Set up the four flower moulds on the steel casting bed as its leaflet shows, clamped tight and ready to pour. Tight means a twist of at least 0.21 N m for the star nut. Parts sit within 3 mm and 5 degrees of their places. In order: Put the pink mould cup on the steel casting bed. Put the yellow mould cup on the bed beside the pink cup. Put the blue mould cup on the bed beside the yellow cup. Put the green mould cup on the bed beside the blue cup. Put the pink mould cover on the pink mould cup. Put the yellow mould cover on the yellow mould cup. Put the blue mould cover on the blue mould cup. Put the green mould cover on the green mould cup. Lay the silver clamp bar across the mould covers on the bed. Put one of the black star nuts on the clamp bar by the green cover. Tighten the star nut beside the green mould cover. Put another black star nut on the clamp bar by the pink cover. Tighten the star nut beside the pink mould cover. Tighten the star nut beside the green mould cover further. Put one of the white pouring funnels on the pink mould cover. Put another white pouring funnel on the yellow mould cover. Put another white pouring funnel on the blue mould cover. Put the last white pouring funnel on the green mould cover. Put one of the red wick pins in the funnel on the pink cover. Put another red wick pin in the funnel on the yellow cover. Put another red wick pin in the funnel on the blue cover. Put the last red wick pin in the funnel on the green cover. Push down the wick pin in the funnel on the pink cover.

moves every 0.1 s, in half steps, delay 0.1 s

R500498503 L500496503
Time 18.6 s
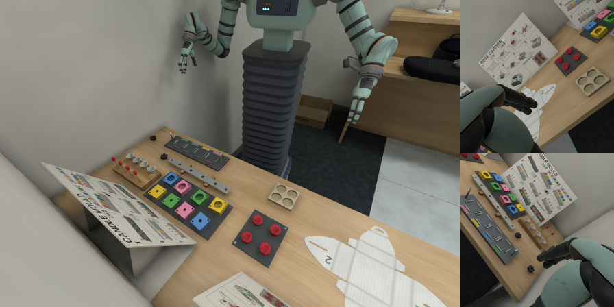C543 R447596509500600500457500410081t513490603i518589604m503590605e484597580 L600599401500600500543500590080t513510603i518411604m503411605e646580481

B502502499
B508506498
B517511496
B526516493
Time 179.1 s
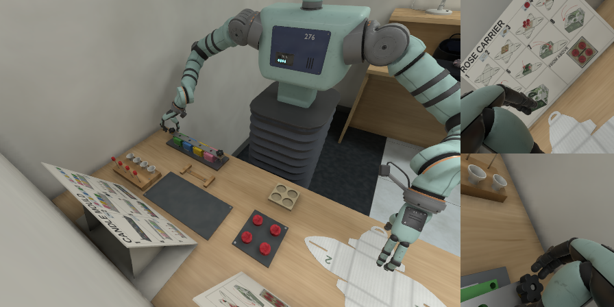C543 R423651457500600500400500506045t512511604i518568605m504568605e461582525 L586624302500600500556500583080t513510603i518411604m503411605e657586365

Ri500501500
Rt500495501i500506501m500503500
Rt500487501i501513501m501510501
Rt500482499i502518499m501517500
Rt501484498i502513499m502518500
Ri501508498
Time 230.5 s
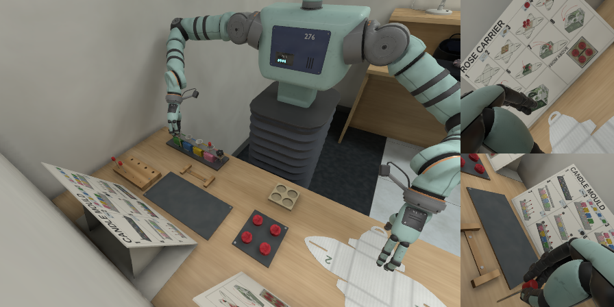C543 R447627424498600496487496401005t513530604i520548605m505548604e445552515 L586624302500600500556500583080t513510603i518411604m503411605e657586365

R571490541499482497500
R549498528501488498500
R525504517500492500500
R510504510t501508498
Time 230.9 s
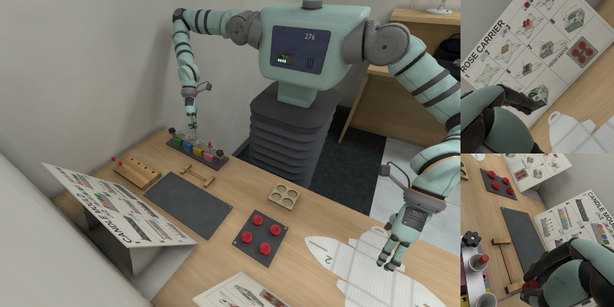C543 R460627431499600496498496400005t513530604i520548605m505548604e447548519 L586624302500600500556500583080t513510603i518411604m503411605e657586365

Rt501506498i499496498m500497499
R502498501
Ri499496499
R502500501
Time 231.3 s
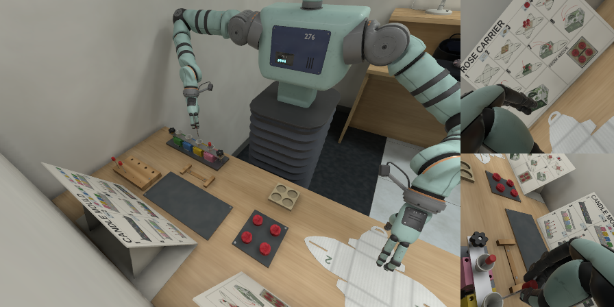C543 R460627431500600495499495400006t513530604i520548605m505548605e447548519 L586624302500600500556500583080t513510603i518411604m503411605e657586365

R502506501499500502500
R503514502498500503500
R503524502
R501532503
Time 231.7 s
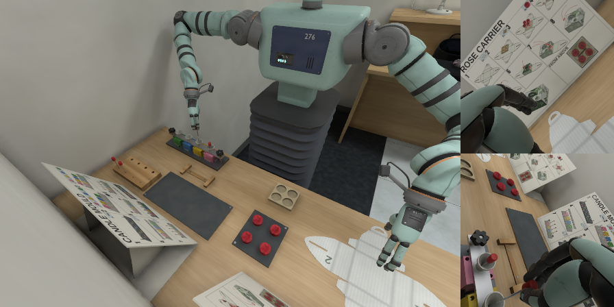C543 R461630431498600495499495400006t513530604i520548605m505549605e447553520 L586624302500600500556500583080t513510603i518411604m503411605e657586365

R501536503
R502534501
R500534500
R500534500
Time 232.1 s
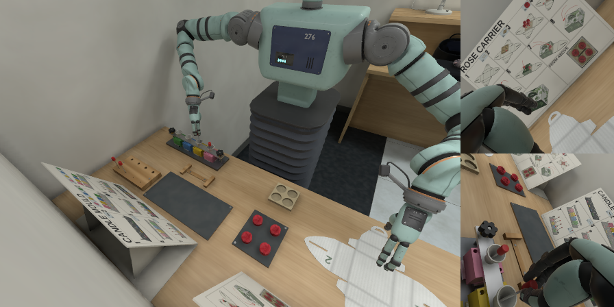C543 R461639431498600494499494400006t513530604i520548605m505548605e449561520 L586624302500600500556500583080t513510603i518411604m503411605e657586365

R502528501
R502520501
R502510501
hold
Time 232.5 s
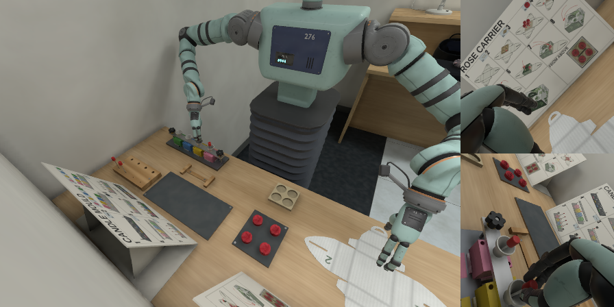C543 R461645431498600494499494400006t513530604i520548605m505548605e450566520 L586624302500600500556500583080t513510603i518411604m503411605e657586365

R501498503
hold
Rt501505499i499497499m500498499
Rt500502500i500499500m500499500
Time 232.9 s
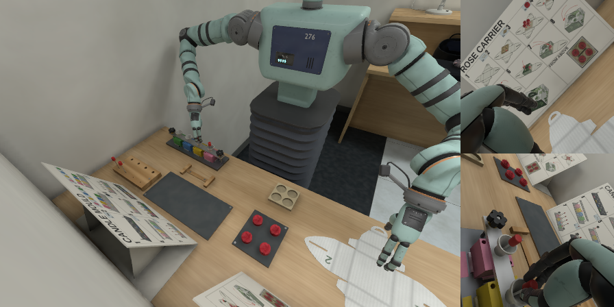C543 R461645431498600494499494400007t513529604i520549606m505549605e450566520 L586624302500600500556500583080t513510603i518411604m503411605e657586365

Rt500499500i500501500m500501500
Rt500499500i500501500m500502500
Rt500498500i500502500m500502500
Rt500498500i500503500m500503500
Rt500494500i500507500m500506500
Rt500492500i500509500m500508500
hold
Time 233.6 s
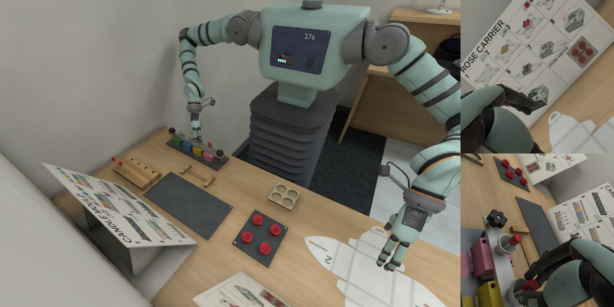C543 R461645431498600495499495400017t513525604i520554606m505554605e450566520 L586624302500600500556500583080t513510603i518411604m503411605e657586365

hold
Rm500502500
hold
hold
R492492497500504500500
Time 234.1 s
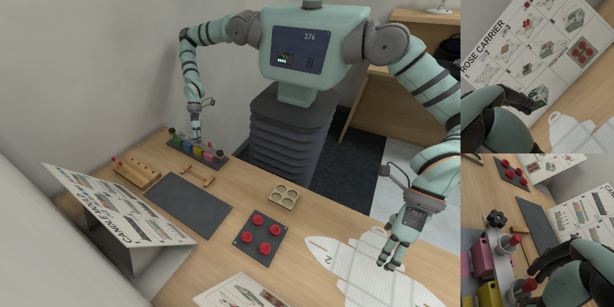C543 R461645431498600495499495400027t513520604i520559606m505559605e450566520 L586624302500600500556500583080t513510603i518411604m503411605e657586365

R481486492500508500500
R456488482500514500500
R430492472500522500500
R412494462501528498500
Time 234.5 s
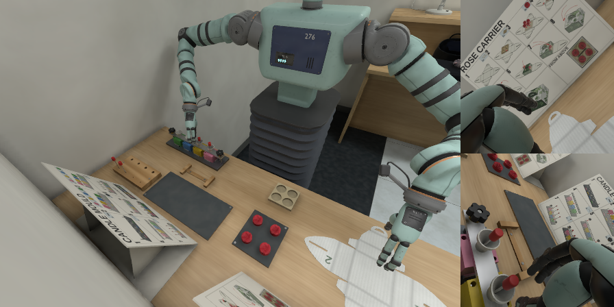C543 R451643427498600495488495401027t513520604i520559606m505560605e448566517 L586624302500600500556500583080t513510603i518411604m503411605e657586365

R404496459501532498500
R402494460501532498500
R402494460503532499500
R400494459502534501500
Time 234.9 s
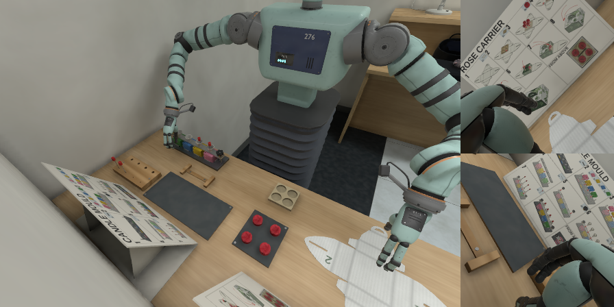C543 R430643418499600497465497406027t513520604i520559606m505560605e444569508 L585624302501600500556500583080t513510603i518411604m503411605e657586365

R403494458502534501500
R403492458502532501500
R400492459500532500500
R400494459500534500500
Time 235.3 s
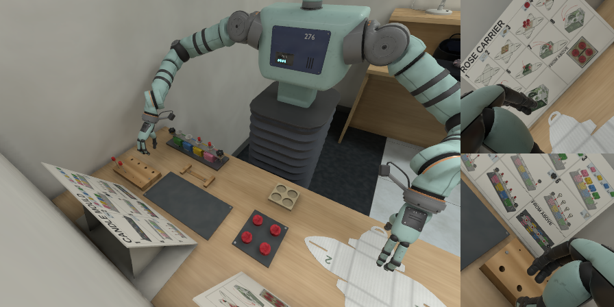C543 R408642409500600498443499418027t513520604i520559606m505560605e442575495 L586624302500600500556500583080t513510603i518411604m503411605e657586365

R404494459502534501500
R409494463502530501500
R420496468502526501500
R445498477501520503500
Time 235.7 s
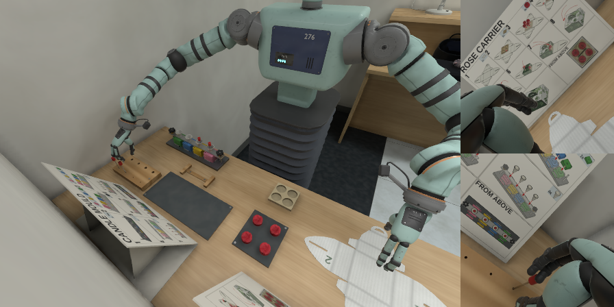C543 R388642400501600500426501432027t513520604i520559606m505560605e441578478 L585624302501600500556500583080t513510603i518411604m503411605e657586365

R467500488501512503500
R486500495
R497498501501502503500
hold
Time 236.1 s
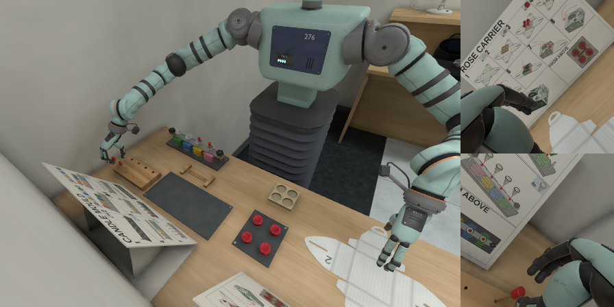C543 R383642398501600500423500437027t513520604i520559606m505560605e441579472 L586624302500600500556500583080t513510603i518411604m503411605e657586365

hold
R502508501
R502518501
R502522501
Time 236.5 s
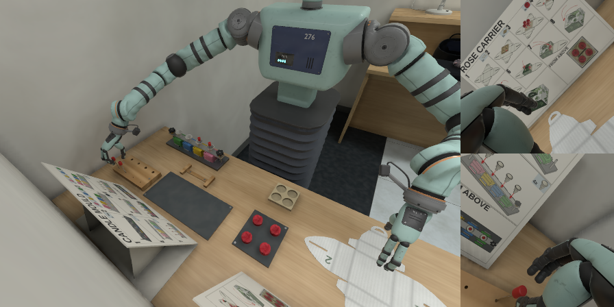C543 R383645398500600500423500437027t513520604i520559606m505560605e442580471 L586624302500600500556500583080t513510603i518411604m503411605e657586365

R501520503
R502512504
hold
hold
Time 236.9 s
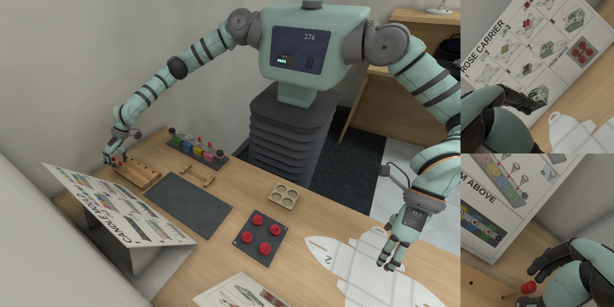C543 R383648398500600500423500437027t513520604i520559606m505560605e443581470 L586624302500600500556500583080t513510603i518411604m503411605e657586365

Rt500503500i500496499m500498500
Rt500508500i500494499m500492500
Rt500510500i500494500m500489500
Rt500504500i500496500m500496500
Rt500504500i500496500m500496500
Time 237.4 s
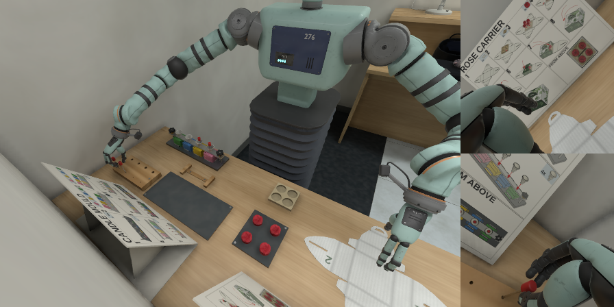C543 R383648398500600500423500437012t513527604i520553605m505551605e443581470 L586624302500600500556500583080t513510603i518411604m503411605e657586365

R502496501t500499500i500499500m500500501
Rt500504499i499499500m500498500
Rt500501500i500498500m500498500
Rt500502500i500499500m500498499
Rt500505498i500497499m500497498
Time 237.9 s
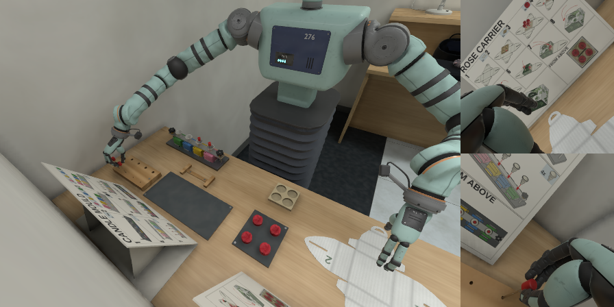C543 R383648398500600500423500437009t513529604i520551605m505550605e443581470 L586624302500600500556500583080t513510603i518411604m503411605e657586365

Rt501510497i499496499m500496498
Rt501506498i499498499m500498499
R502494501i499497499m500498499
R502486501m500497499
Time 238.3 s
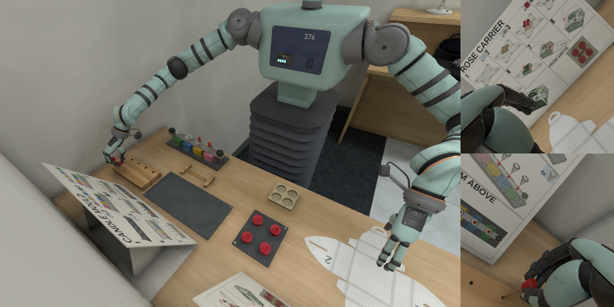C543 R383648398500600500423500437006t513531604i520551605m505549605e443581470 L586624302500600500556500583080t513510603i518411604m503411605e657586365

R501472503t500505498
R506452506500498500500t500506498
R517436511500496500500i500496499
R540442527499492502500t500507498
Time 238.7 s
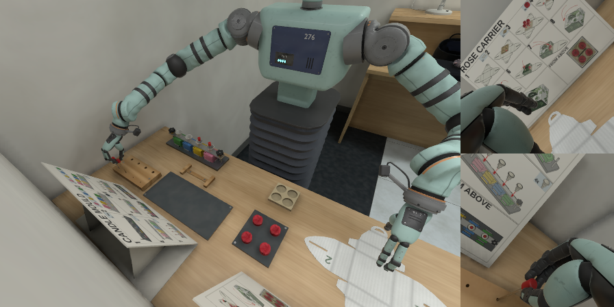C543 R384640399500600500423500436006t513531604i520551605m506548605e441577476 L585624302500600500556500583080t513510603i518411604m503411605e657586365

R565458544497488501500t500508498m499497499
R578472553498486499500i499496499
R584484557498484499500i499495499m500496499
R586488558498482499500t501508497i499494498
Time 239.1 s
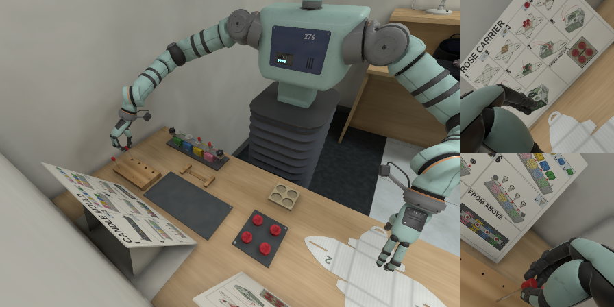C543 R398632408498600499429498429006t513531604i520551605m505548605e441571495 L586624302500600500556500583080t513510603i518411604m503411605e657586365

R587488557499482497500
R587488557499484497500
R586488558500484500500
R586488558500482500500e515436553
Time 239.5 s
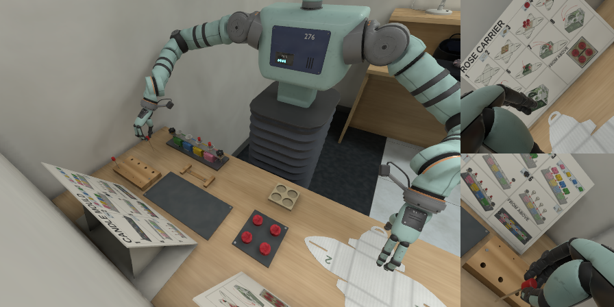C543 R416630420498600497439497421005t513531604i520550605m506548605e444561511 L585624302500600500556500583080t513510603i518411604m503411605e657586365

R586488558499482497500e516434544
R588488559499484497500e518434541
R586488558500484500500
R578488553500484500500
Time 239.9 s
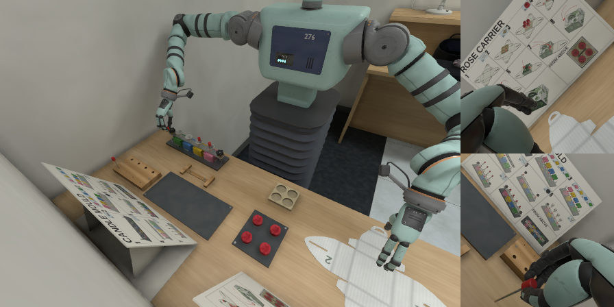C543 R435627433497600496449495414005t513531604i520550605m506548605e448547520 L586624302500600500556500583080t513510603i518411604m503411605e657586365

R566492545499486497500
R546500529499490497500
R526506515
R509504508
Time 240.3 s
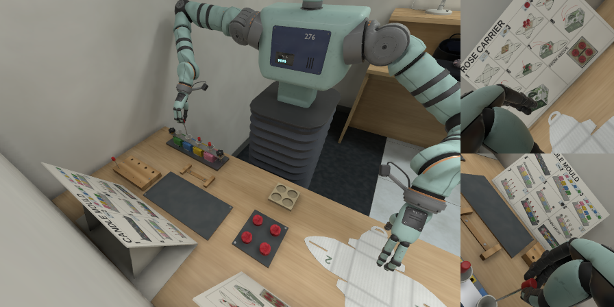C543 R447627440498600495456495410005t513531604i520550605m506548605e450541523 L586624302500600500556500583080t513510603i518411604m503411605e657586365

hold
hold
hold
R503506502498500506500
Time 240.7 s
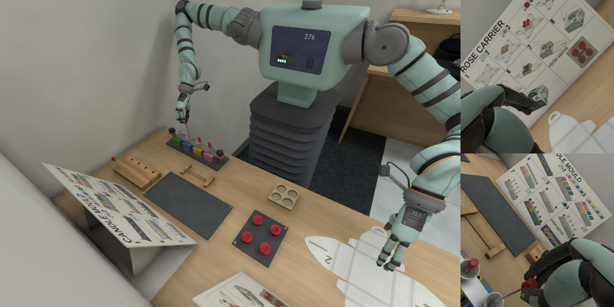C543 R447628441498600496457495410005t513531604i520550605m506548605e450541523 L585624302500600500556500583080t513510603i518411604m503411605e657586365

R502514504494500513500
R501522506493500510500
R501532506497500505500
R502536501
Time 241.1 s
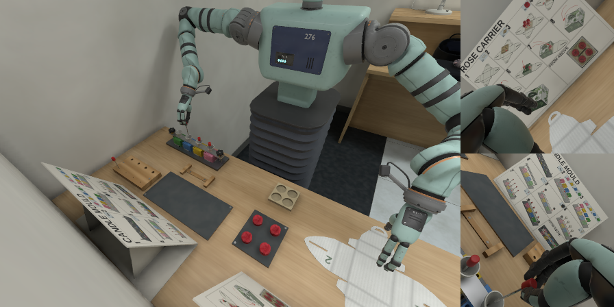C543 R447632441492599492457490410005t513531604i520550605m506548605e453552528 L586624302500600500556500583080t513510603i518411604m503411605e657586365

R501536498
R500536500
R502534501
R502528501
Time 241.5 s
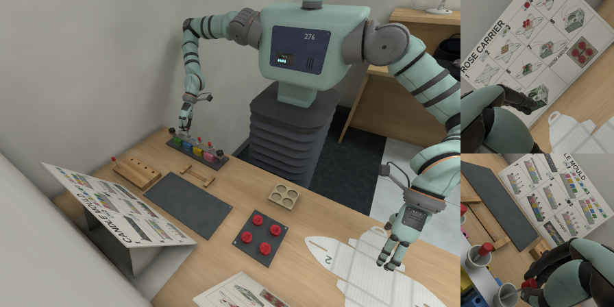C543 R447641441492599492457489410005t513531604i520550605m506548605e455562528 L586624302500600500556500583080t513510603i518411604m503411605e657586365

R502522501
hold
R502500501
hold
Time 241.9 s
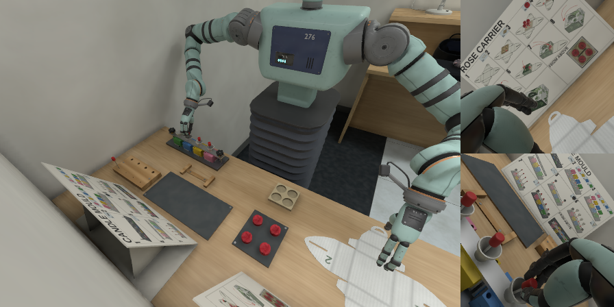C543 R447645441492599492457489410005t513531604i520550605m506548605e456565529 L586624302500600500556500583080t513510603i518411604m503411605e657586365

hold
R499498502
Rt501505499i499497499m500498499
Rt500501500i500499500m500499500
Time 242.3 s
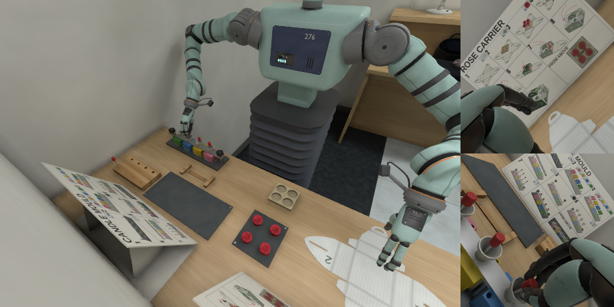C543 R447645441492599492457489410005t513531604i520550605m506548605e456565529 L586624302500600500556500583080t513510603i518411604m503411605e657586365

Rt500499500i500501500m500501500
Rt500499500i500502500m500502500
Rt500498500i500502500m500503500
Rt500497500i500503500m500503500
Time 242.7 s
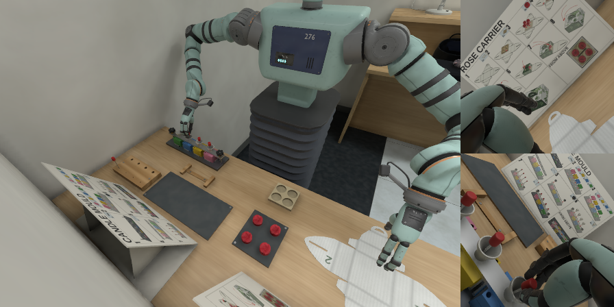C543 R447645441492599492457489410009t513529604i520552605m506550605e456565529 L586624302500600500556500583080t513510603i518411604m503411605e657586365

Rt500492500i500508500m500510500
Rt500492500i500507500
hold
Rt500496500
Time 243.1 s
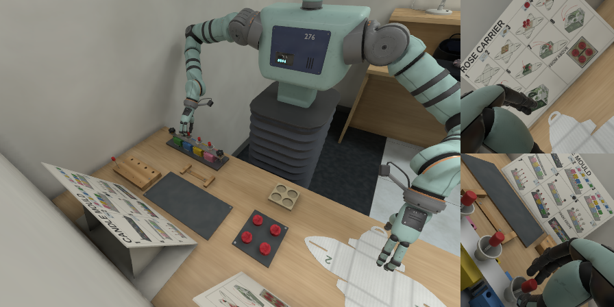C543 R447645441492599492457489410025t513521604i521559605m506559605e456565529 L586624302500600500556500583080t513510603i518411604m503411605e657586365

hold
hold
R500492500
R500480500
R497464501
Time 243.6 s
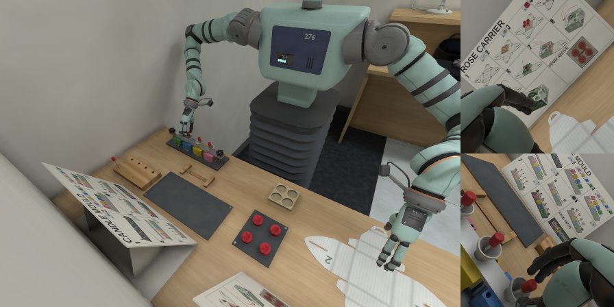C543 R447644441492599492457489410028t513519604i521559605m506560605e455563529 L586624302500600500556500583080t513510603i518411604m503411605e657586365

R491444496500502500500
R473444486501504498500
R446466473501508498500
R424486463501514498500
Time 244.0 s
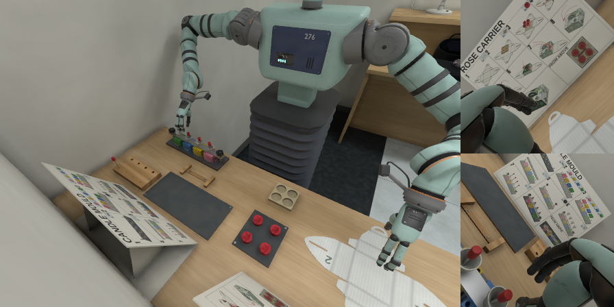C543 R443634439492599493455490411028t513519604i521559605m506560605e451554525 L586624302500600500556500583080t513510603i518411604m503411605e657586365

R411500457502516497500
R407508456502516497500
R407510456502516497500
R407510456502516497500
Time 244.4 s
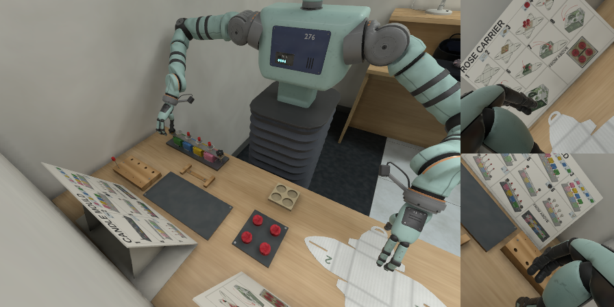C543 R423635430494600496445493417028t513519604i521559605m506560605e445560515 L585624302501600500556500583080t513510603i518411604m503411605e657586365

R408510454501516498500
R408510454501516498500
R407512456501516498500
R407512456501516498500
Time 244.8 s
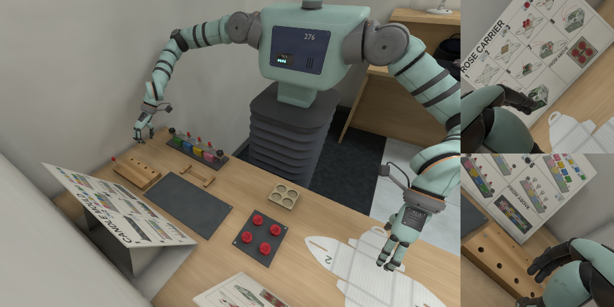C543 R402638419497600498435496424028t513519604i521559605m506560605e441568501 L585624302501600500556500583080t513510603i518411604m503411605e657586365

R407512456503516499500
R411512457503516499500
R418510461503516499500
R435506468500512500500
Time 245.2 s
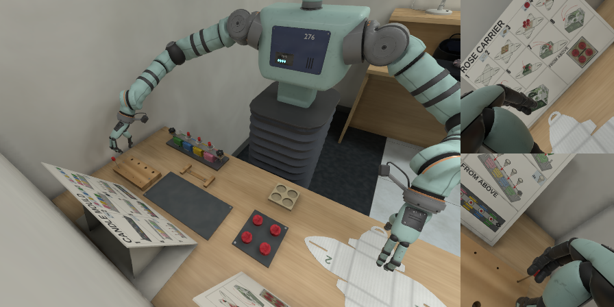C543 R382641409500600500426500432028t513519604i521559605m506560605e439574480 L585624302501600500556500583080t513510603i518411604m503411605e657586365

R459504479502508501500
R478504490
R491502499501502503500
hold
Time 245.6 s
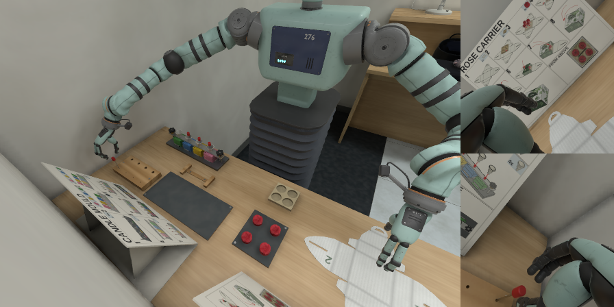C543 R374642405501600500423501436028t513519604i521559605m506560605e440576470 L586624302500600500556500583080t513510603i518411604m503411605e657586365

hold
hold
R502508501
R502518501
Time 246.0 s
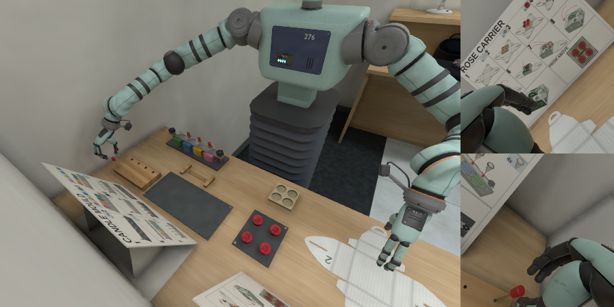C543 R373643405500600500423500436028t513519604i521559605m506560605e441577470 L586624302500600500556500583080t513510603i518411604m503411605e657586365

R503522502
R503520502
R502510501
hold
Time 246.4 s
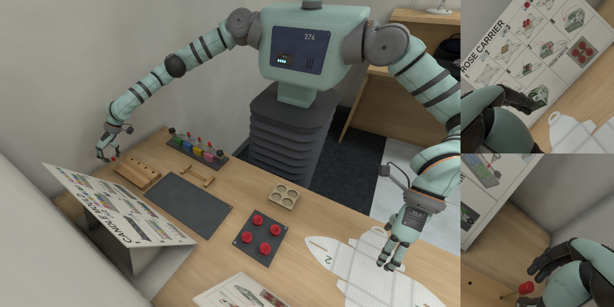C543 R373648405500600500423500436028t513519604i521559605m506560605e442579467 L585624302500600500556500583080t513510603i518411604m503411605e657586365

hold
Rt500502500i499497500m500497500
Rt500508500i499492500m500492500
Rt500505500i500495500m500496500
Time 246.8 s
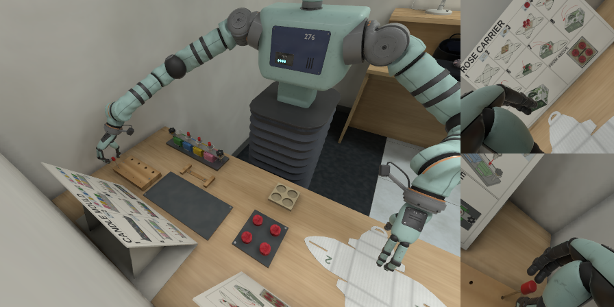C543 R373648405500600500423500436023t513521604i520557605m506557605e442579467 L586624302500600500556500583080t513510603i518411604m503411605e657586365

Rt500505499i500498499m500498499
Rt500499500i500498500m500498500
Rt500502500i500496500m500496500
Ri500497501
Rt500503501i500496500m500496500
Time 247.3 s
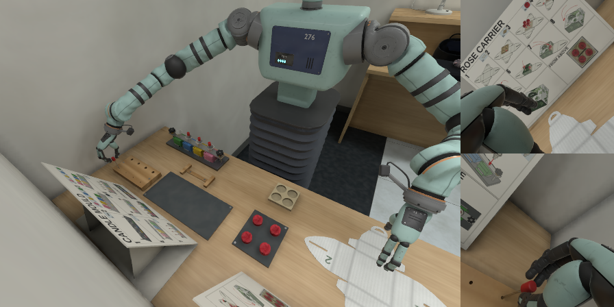C543 R373648405500600500423500436014t513525604i520552605m506552605e442579467 L586624302500600500556500583080t513510603i518411604m503411605e657586365

Rt500503500
Rt500504500
Rt500503499i500497499m500498499
Rt501507498i499495499m499497499
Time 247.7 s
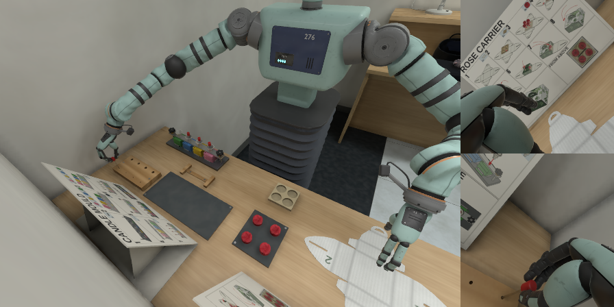C543 R373648405500600500423500436009t513528604i520549605m506549605e442579467 L586624302500600500556500583080t513510603i518411604m503411605e657586365

R502494501t501508497i499494498m499496498
R502484501
R503468502i499494498m500497499
R512446511
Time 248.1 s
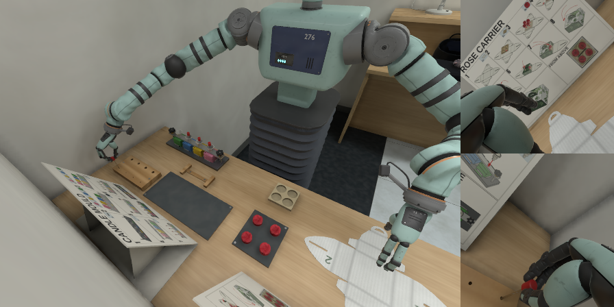C543 R373646405500600500423500436006t513529604i520548605m505547604e441577469 L585624302500600500556500583080t513510603i518411604m503411605e657586365

R524430521498498499500e481456567
R551444539498494499500t501508498
R574464558499490502500t501509498m500497499
R588478567499488502500i498494498
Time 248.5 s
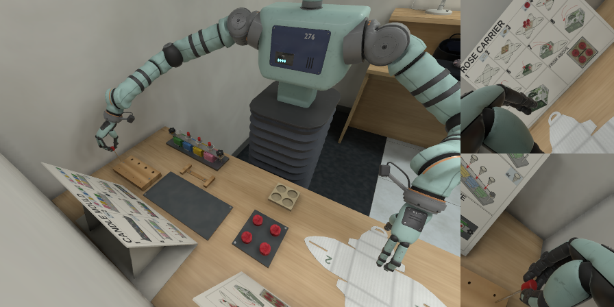C543 R381634411498600500425499434006t513529604i520548605m505547604e438568489 L585624302500600500556500583080t513510603i518411604m503411605e657586365

R592482567498488499500
R592484567499490497500
R592486567499488497500t501507498i499494498
R591488569499488497500t501506498i499495498m500498499
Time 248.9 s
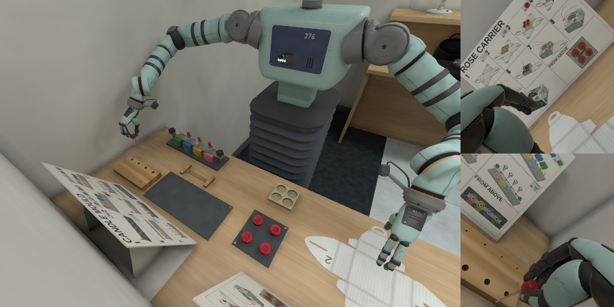C543 R400631426497600499430497428006t513529604i520548605m505547605e442556509 L586624302500600500556500583080t513510603i518411604m503411605e657586365

R591486569498488499500t500505499m500499500
R593486570498488499500t500504499i499496499
R591486569498490499500
R586486563500490500500
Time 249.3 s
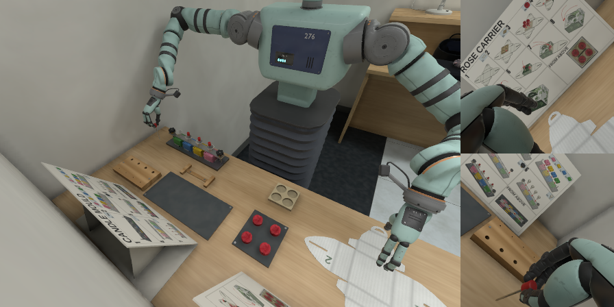C543 R419628440496600497437495423006t512529604i520548605m505547605e448538518 L585624302500600500556500583080t513510603i518411604m503411605e657586365

R577490554501490498500t501503499m500500499
R555498537501492496500t501502499i500497499
R530504520m500501500
R512504511t501504499m500500501
